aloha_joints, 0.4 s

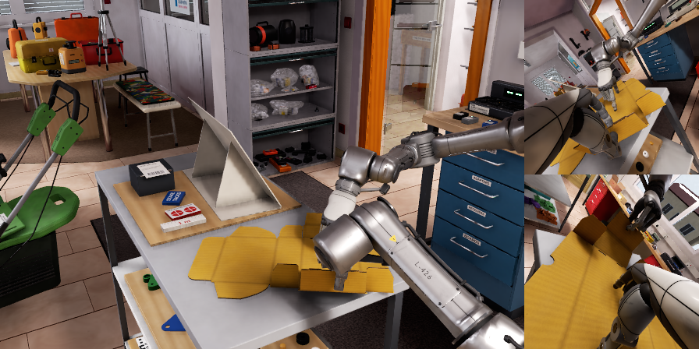R joints 53 43 -52 111 62 -62 -5, 641 -63 13, 19 -3 -98, 30 95 3, 76, tips 8 -13 132, 16 110 135, 7 47 80, -11 43 72. L joints 47 49 -26 101 101 -75 -36, 634 165 86, 1 -24 -97, -11 96 -24, 0, tips 18 -40 122, 20 -57 123, 7 -48 68, -11 -47 61. Torso joints 663. Base. Camera 664 1046 692, 13 -91 -39, -99 -13 -2
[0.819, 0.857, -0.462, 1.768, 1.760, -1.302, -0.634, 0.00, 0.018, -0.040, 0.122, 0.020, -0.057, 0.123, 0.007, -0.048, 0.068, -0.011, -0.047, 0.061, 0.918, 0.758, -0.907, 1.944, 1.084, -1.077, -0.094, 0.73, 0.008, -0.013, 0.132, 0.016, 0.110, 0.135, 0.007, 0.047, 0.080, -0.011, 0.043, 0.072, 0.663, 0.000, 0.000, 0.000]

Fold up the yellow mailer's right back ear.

[0.823, 0.855, -0.464, 1.761, 1.760, -1.304, -0.635, 0.06, 0.017, -0.033, 0.122, 0.018, -0.066, 0.123, 0.007, -0.046, 0.077, -0.011, -0.045, 0.067, 0.900, 0.754, -0.912, 1.926, 1.089, -1.058, -0.115, 0.59, 0.009, -0.006, 0.134, 0.018, 0.098, 0.137, 0.007, 0.047, 0.081, -0.011, 0.043, 0.071, 0.662, 0.000, 0.000, 0.000]
